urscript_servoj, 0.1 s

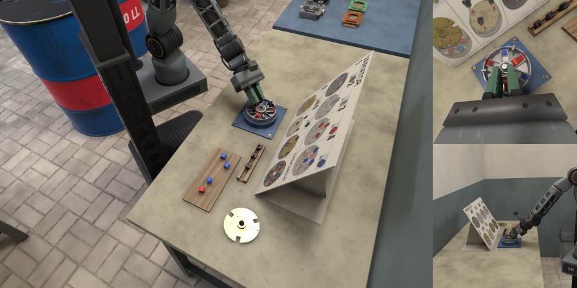R joints 64 8 135 58 -22 139, 198 -430 73, 2 -79 -62, -100 -3 0, 13. Torso joints 346. Base. Camera -248 -947 706, 28 54 -79, 85 -53 -5
servoj([1.1255, 0.1418, 2.3505, 1.0100, -0.3890, 2.4329])
rq_move(220)
set_torso([0.346])
set_base([0.000, 0.000, 0.0000])

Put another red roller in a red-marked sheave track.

servoj([1.1261, 0.1683, 2.3591, 0.9392, -0.4079, 2.5081])
rq_move(255)
